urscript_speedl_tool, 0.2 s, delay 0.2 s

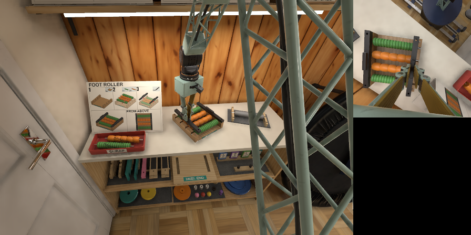R 60 558 677, 0 100 0, -83 0 -56, 13. Base. Head -5 40. Camera 665, 0 64 77, 100 0 0

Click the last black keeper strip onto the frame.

speedl(in_tool([-0.001, 0.011, 0.005, 0.00, 0.00, 0.00]), a=5)
rq_move(255)
set_base([0.000, 0.000, 0.00])
set_head([0.00, 0.00])
